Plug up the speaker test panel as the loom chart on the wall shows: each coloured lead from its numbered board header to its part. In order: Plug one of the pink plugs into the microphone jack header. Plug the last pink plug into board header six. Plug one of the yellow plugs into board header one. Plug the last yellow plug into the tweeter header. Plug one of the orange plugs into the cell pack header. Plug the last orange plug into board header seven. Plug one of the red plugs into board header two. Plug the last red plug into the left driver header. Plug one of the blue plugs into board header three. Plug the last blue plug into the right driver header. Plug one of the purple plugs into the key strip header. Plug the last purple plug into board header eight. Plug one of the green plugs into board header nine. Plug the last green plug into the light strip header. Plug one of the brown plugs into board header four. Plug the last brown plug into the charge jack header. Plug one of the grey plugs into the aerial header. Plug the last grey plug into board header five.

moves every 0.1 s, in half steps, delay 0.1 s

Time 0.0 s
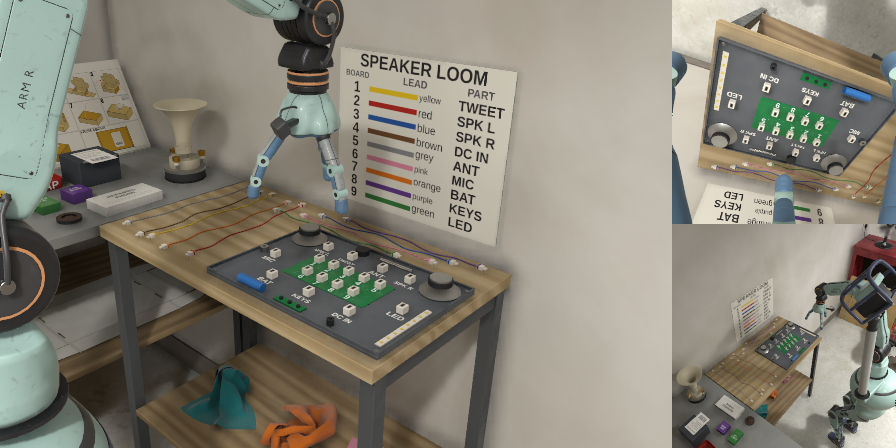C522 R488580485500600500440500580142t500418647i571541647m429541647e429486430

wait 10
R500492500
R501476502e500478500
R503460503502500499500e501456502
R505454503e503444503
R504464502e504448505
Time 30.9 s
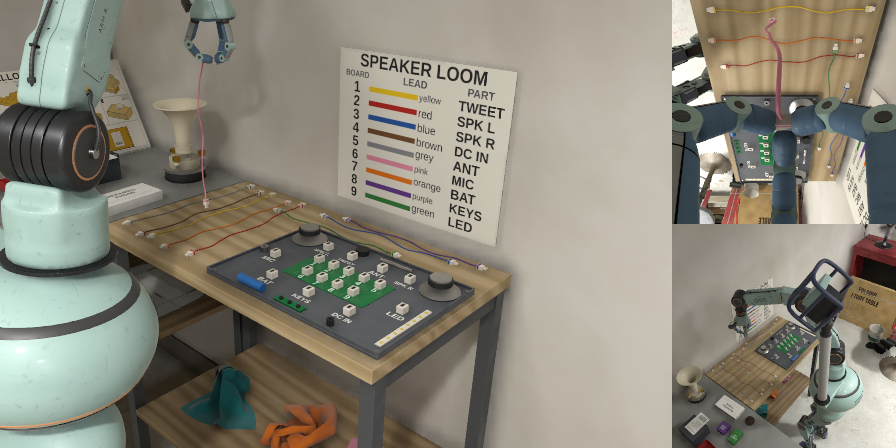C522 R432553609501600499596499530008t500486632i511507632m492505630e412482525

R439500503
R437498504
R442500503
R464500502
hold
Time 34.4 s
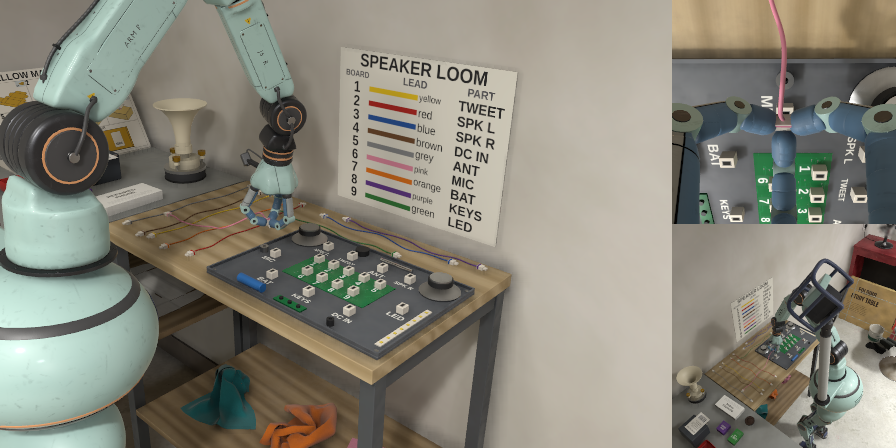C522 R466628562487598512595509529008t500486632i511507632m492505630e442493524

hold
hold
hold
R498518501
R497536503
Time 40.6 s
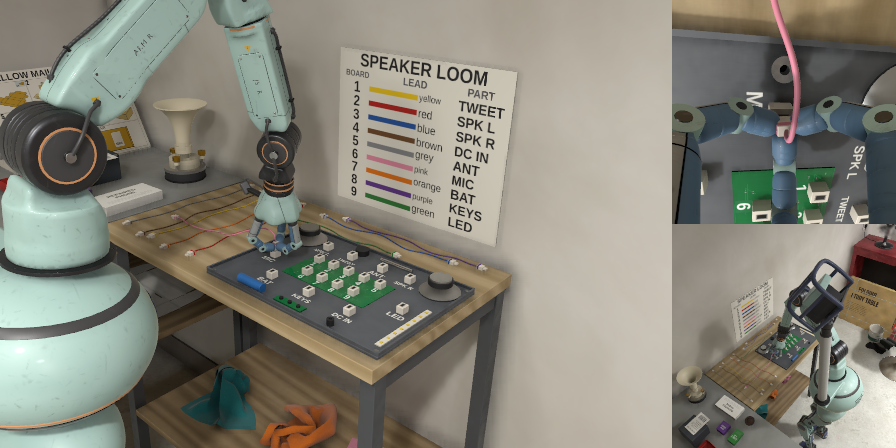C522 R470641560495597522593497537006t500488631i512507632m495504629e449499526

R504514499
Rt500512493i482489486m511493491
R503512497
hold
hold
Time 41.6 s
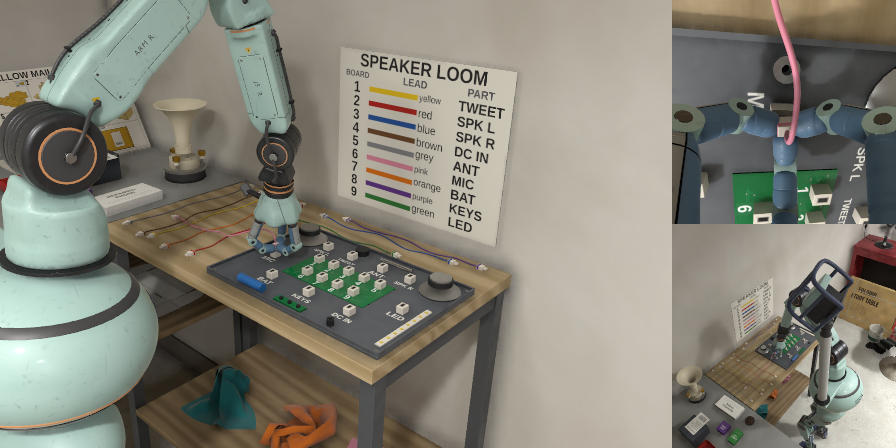C522 R470642559495598521593497537006t500488630i511509632m495504629e449500526

R498498501489504499500
R498496501479508497500
R497496503473510494500t500501500
R500496503472510492500t500501500m499500500
R503496500480508496500t500500501i501500500m495502502
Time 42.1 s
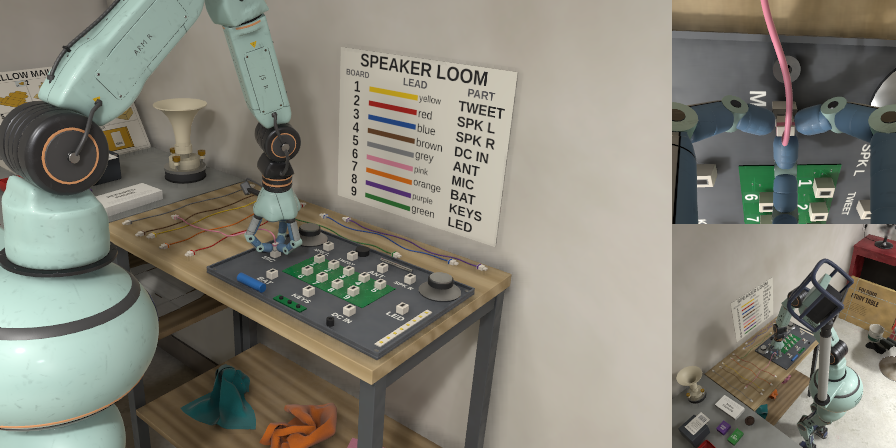C522 R469641559498600506595500532011t500485630i513510632m493506629e445500530

Rt500499501
Rt500499501m496502502
hold
Rt500499501i501499500m498501501
R498500501500500497500t500499501m498501501
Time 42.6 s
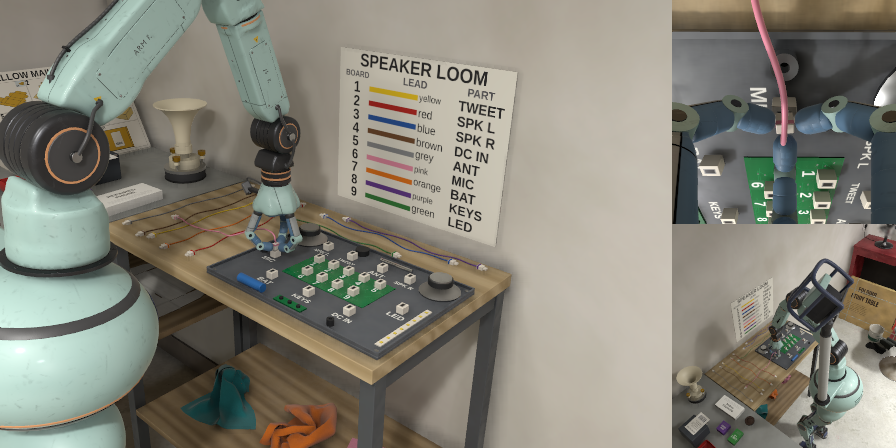C522 R470640559499600500596501529016t500484631i514510632m488508631e445500531

R498498501t500499501m498501502
R497498500m498500501
Rt500499500
R500500500
hold
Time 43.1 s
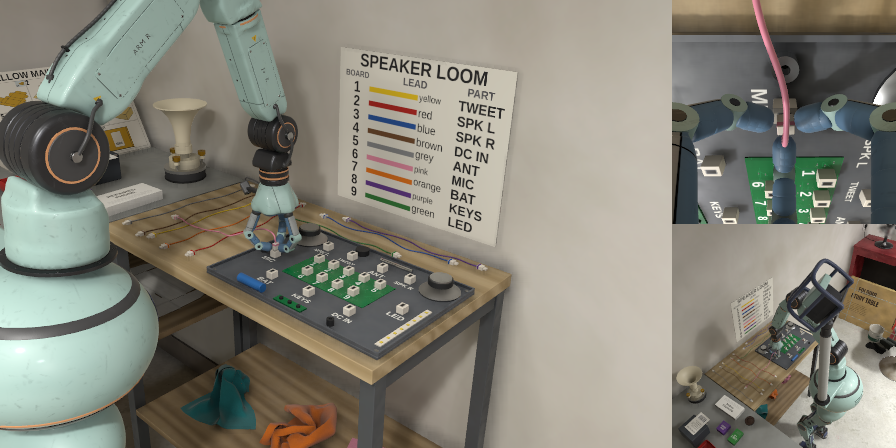C522 R470640559501600500596499529019t500482632i515509632m485508632e444500531

Rt500504500i497498500m503499500
Rt500505500i496497500m504498500
Rt500505500
Rt500499500i501500500m504498500
Rt500501499i497498498m501499499
Rt500506495i491494493m507496494
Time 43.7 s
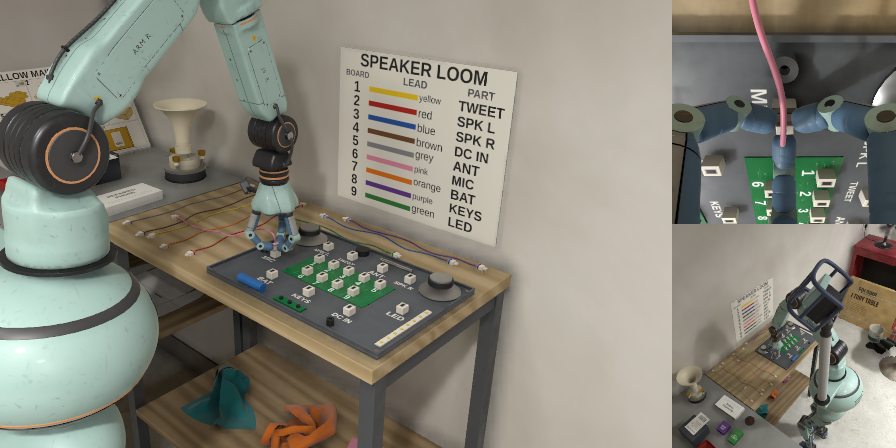C522 R470640559501600500596499529012t500485633i513508633m490506632e444500531

Rt500512492i485491488m512493489
Rt500510494i487492490m510494492
Rt500510494i487491490m507496495
Rt500511493i485490488m508495494
Rt500512491i484489486m510494492
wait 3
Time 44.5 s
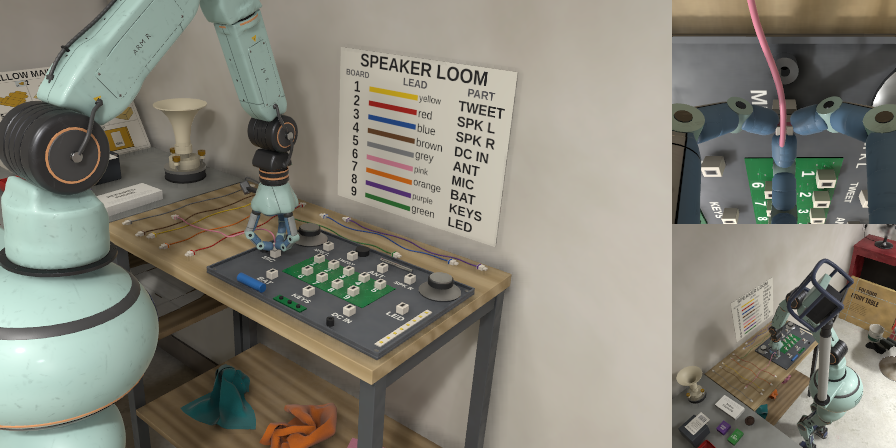C522 R469640559501600500596499529007t500487632i512508632m493504629e444500531

R502504499
R502506499
R502508499
R502512499
R502512499
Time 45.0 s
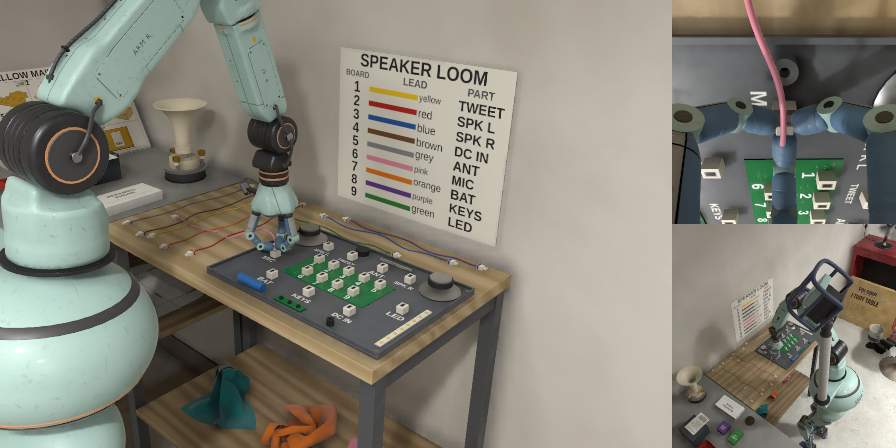C522 R469641559501600500596499529007t500487632i512508632m493504628e444500532

R502512499t500512492i484488486m509494494
R502514499
R502516499
hold
R502500499i483490487m510494492
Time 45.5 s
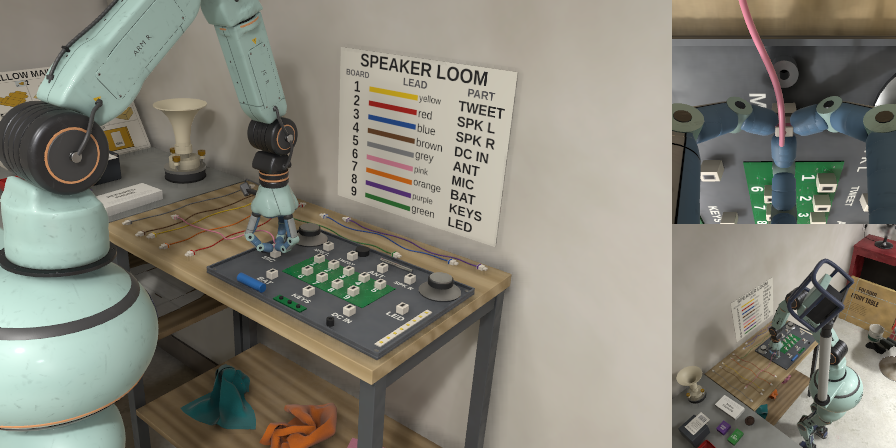C522 R469641560501600500596499529007t500487631i512507632m493504628e445500532

hold
hold
hold
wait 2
R502500496
R502498496
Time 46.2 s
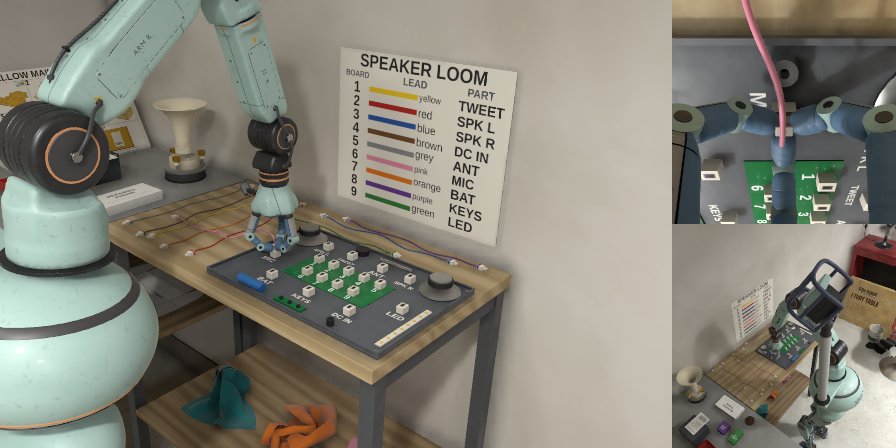C522 R469641559501600500596499529007t500487632i512507632m493504629e444500532

hold
hold
R500498497
R500496497
hold
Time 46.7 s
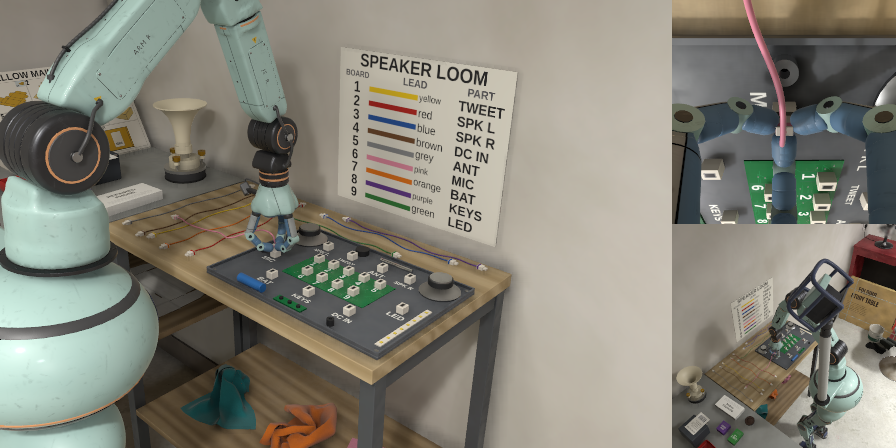C522 R469641559501600500596499529007t500487632i512508633m493504629e444500531

R503496497
hold
hold
R500500497t500508494i488493491m507496494
R500502497t500502499i497498498m502499499
Rt500498500i501501500m499501500
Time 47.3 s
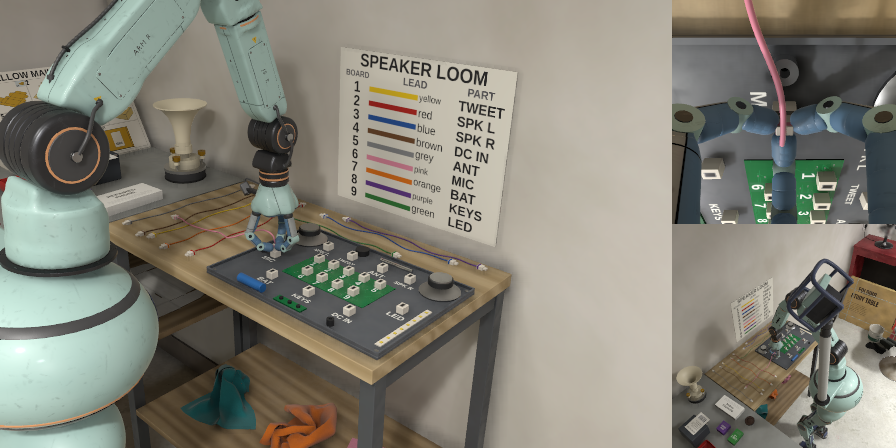C522 R469641559501600500596499529007t500487632i512507633m493504629e444500531

Rt500496500i503502500m497502500
R502498499t500493500i506503500m492504501
R500492500t500494500i507503500m491505502
R500482500i504501500m492504503
R500474500i501500500
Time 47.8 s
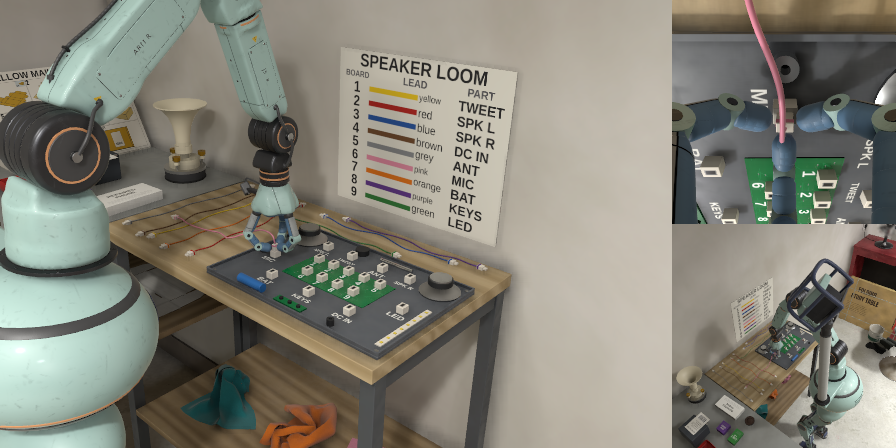C522 R470640559501600500596499529022t500480632i518511633m486508630e444499530

R500462500500494500500
R497450503500484500500
R488444510497466500500
R477440520497446500500
R465452530499438498500
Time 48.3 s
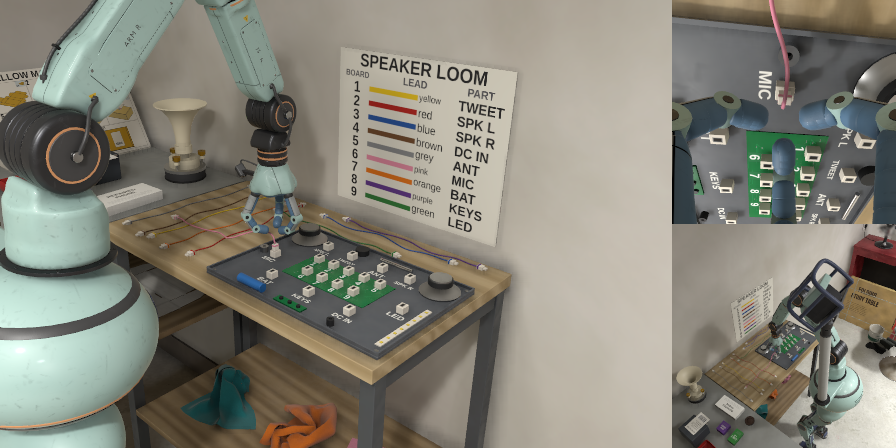C522 R468627561501600499588499547025t500479632i518510633m483510632e436490525

R455466537499434498500
R450478543499432498500
R446486547500430500500
R446492547500430500500
R446494547500430500500
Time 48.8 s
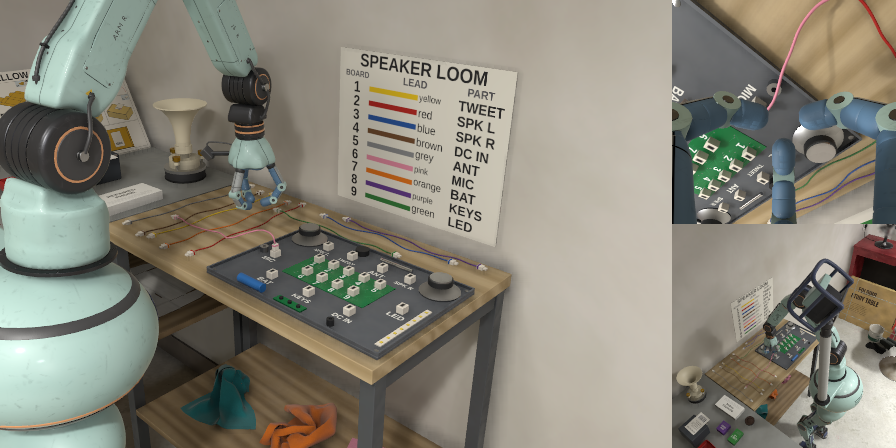C522 R455619572503600500541499591025t500479632i518510633m483510632e427487527

R444498546500432500500
R444498546502432499500
R447498546502432499500
R447498546502432499500
R444498546501432502500
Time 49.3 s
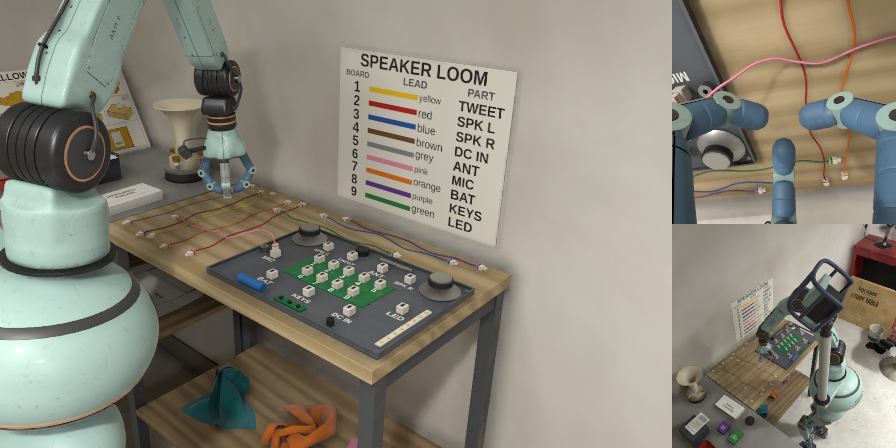C522 R440619584504600502476498597025t500479632i518510633m483510632e420488532

R444498546501432502500
R447500546502432499500
R447500546503430500500
R444504546503430500500
R446510544503432500500
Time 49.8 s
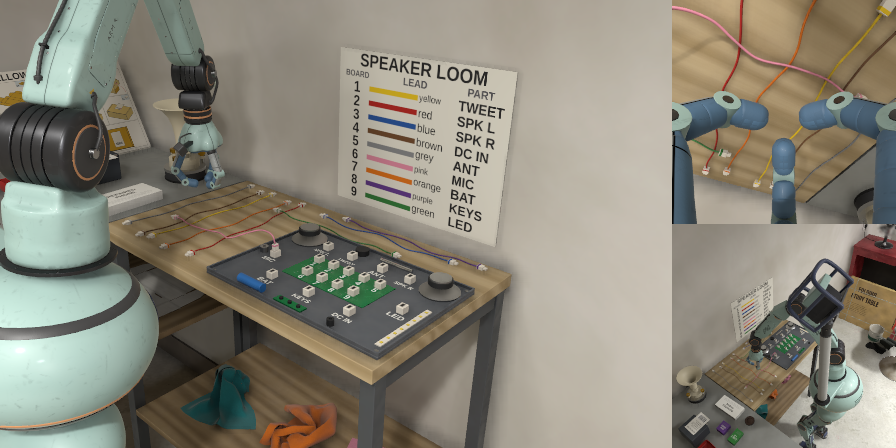C522 R425618597501600505421498562025t500479632i518510633m483510632e414491538

R450518543501432502500
R453526541501432502500
R455536539503430500500
R461546534503434500500
R470556526501438502500
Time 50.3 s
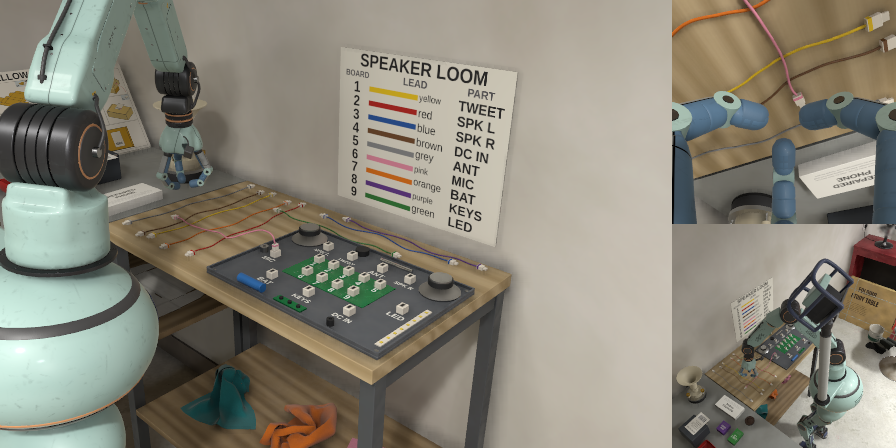C522 R411626608497600506400497501025t500479632i518510633m483510632e410500548

R477560520501446502500
R483554514501464502500
R489544509501482502500
R495522504
hold
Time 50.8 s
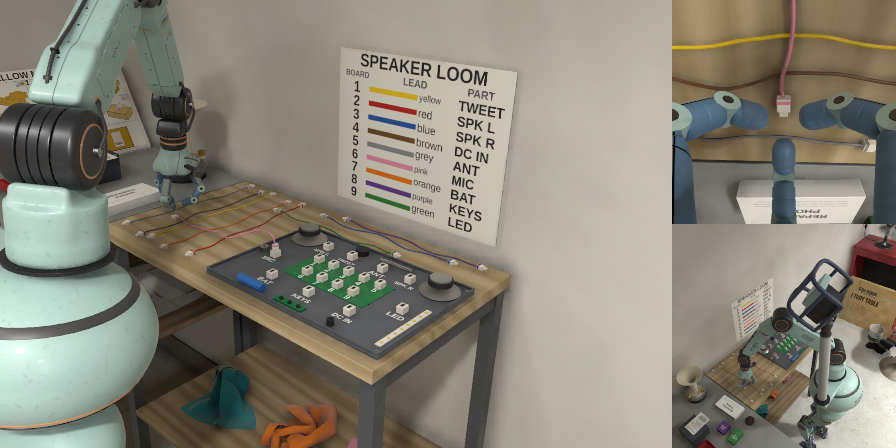C522 R406639613494600504406496466025t500479632i518510633m483510632e409509556

hold
R500502500
R502512499502500499500
R502524499
R502528499
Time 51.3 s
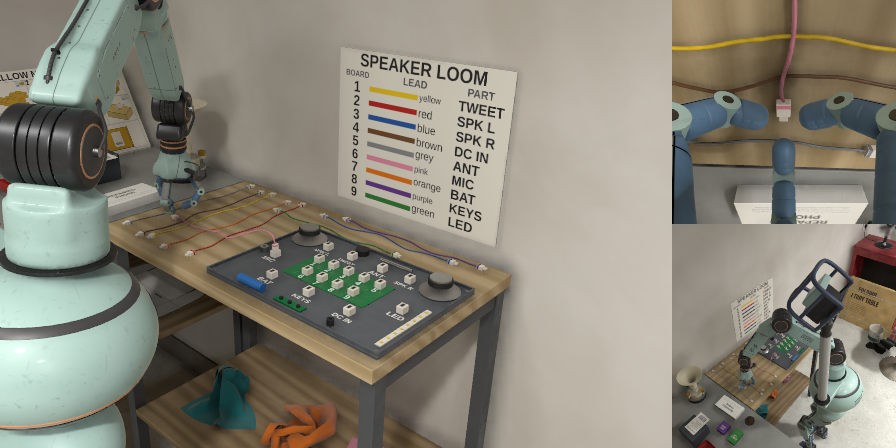C522 R406641613494600505406497466025t500479632i518510633m483510632e409511557

R500526500
R500516500
R500508500
Rm499501501
hold
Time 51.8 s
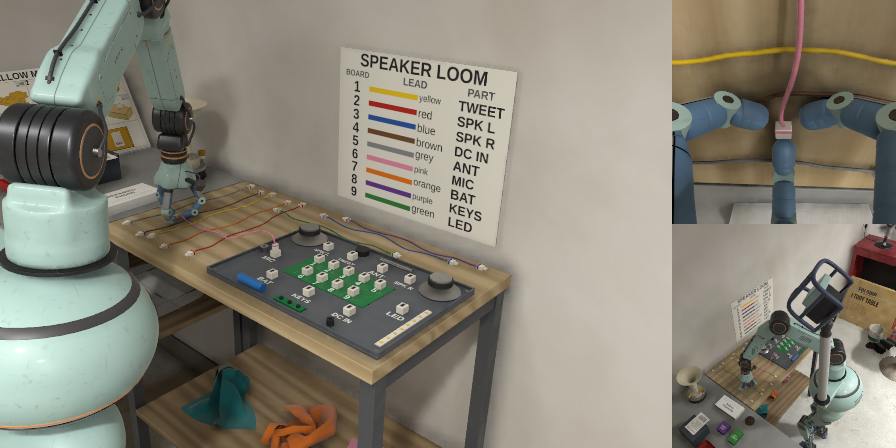C522 R406646613494600506406497466025t500479632i518510633m483510632e409513559

hold
hold
R500504500
Rm499501502
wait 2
Rt500505500i496497500m503498501
R500502497500500500500
Rt500505500i496497500m503498501
R502504499t500504500i495498500m504498501
Rt500504500i495498500m504498501
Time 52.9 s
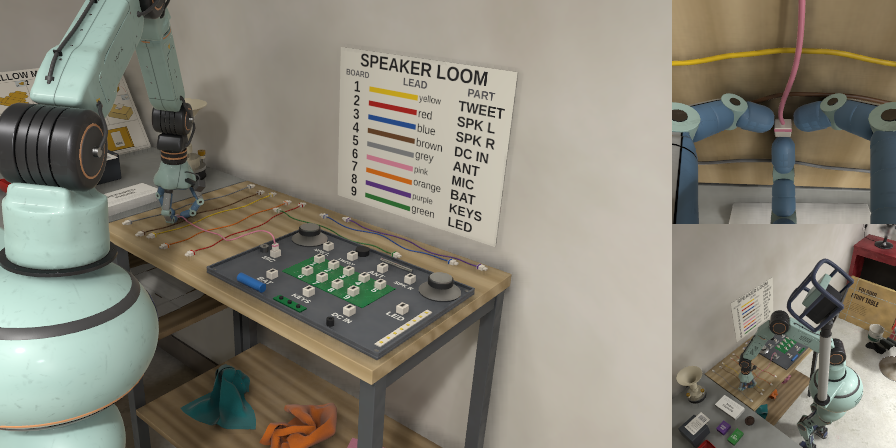C522 R406646612494600506406497466016t500484632i514508633m485508632e409513559

Rt500504500i495498500
Rt500498500i500500499m504498500
Ri500500499m504497500
hold
Rm504498501
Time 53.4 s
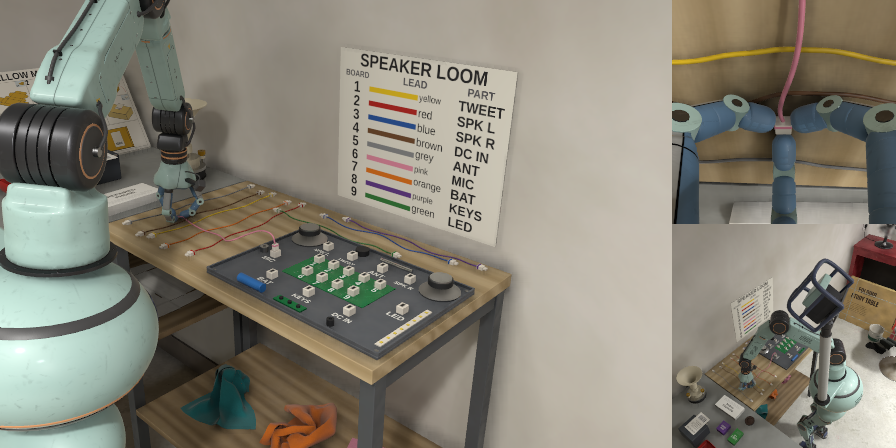C522 R406646613494600506406497466013t500484633i512507633m489506632e409513559

Rt500503498i496498497m502500499
Rt500508496i491495494m505497497
R500504500t500511494i487492490m509495493
Rt500510494i487492490m510494493
Ri487491490m509495494
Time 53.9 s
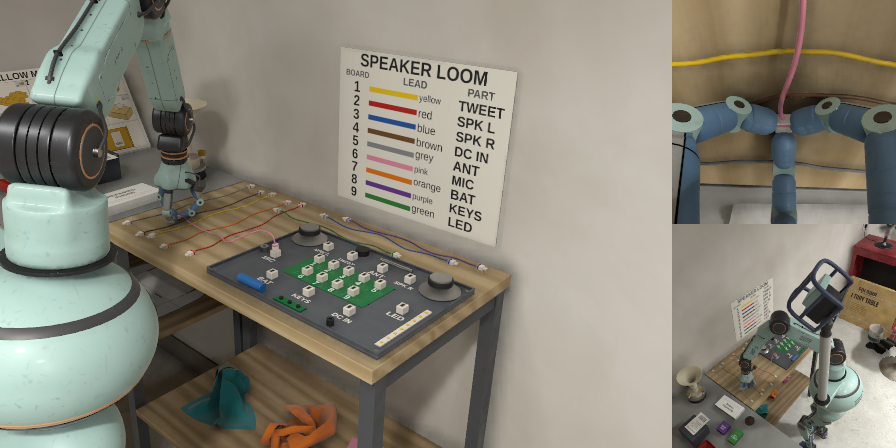C522 R406646613494600506406497466008t500486632i511507632m491505630e409513559

hold
hold
R506480495
R512454490500504500500
R521430482499518498500t500506496i492493493m505498497
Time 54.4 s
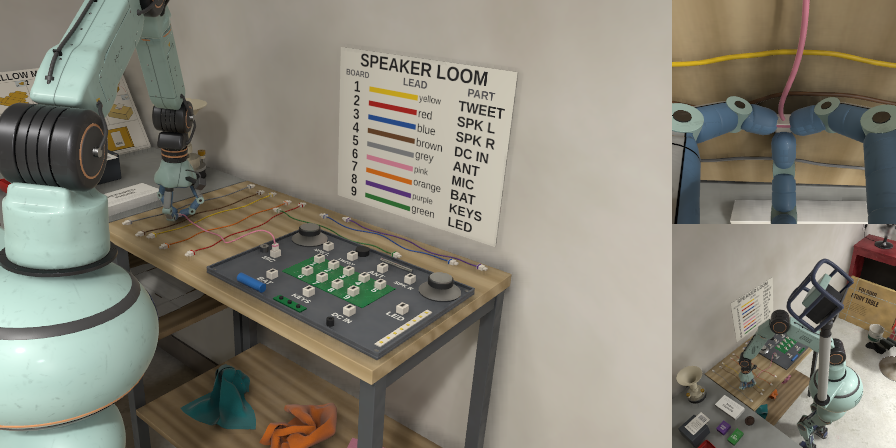C522 R407641611494600506406497467008t500486632i510507632m491505630e410509556

R527422474499536498500
R532428470496552498500i491492492m505497497
R536442466493562498500t500507495i490492491m507496496
R542458463493568498500t500509494i488491489m508496494
R545466461495570497500m509496494
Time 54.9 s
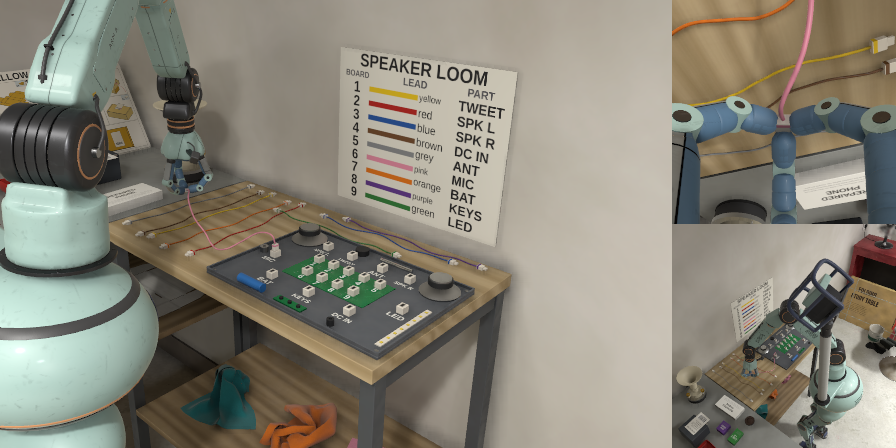C522 R417624603499600504401498517008t500486632i510507632m491505630e412496544

R549476455493568498500i488490489
R550484454493568501500
R553492454493568501500
R554498453494568500500
R554500453496568501500
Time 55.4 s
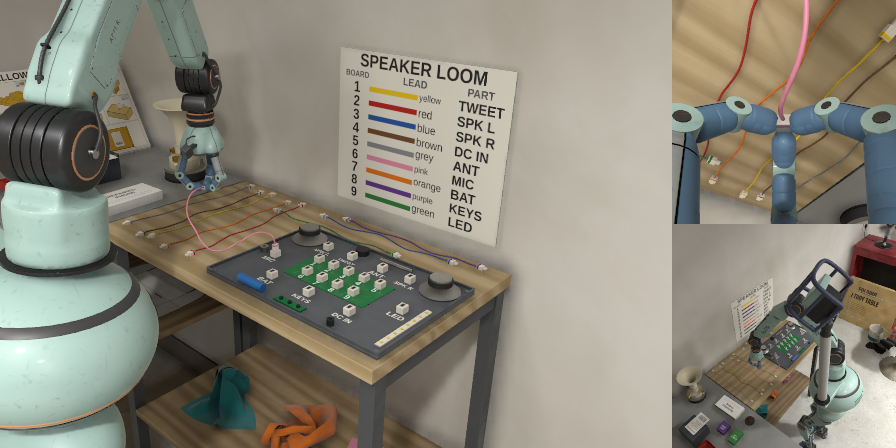C522 R431620590500600499432501574008t500486632i511507632m491505630e418491537

R555500450494568502500
R555500450494568502500
R553500451495568504500
R554500453495568504500
R556500451495570504500
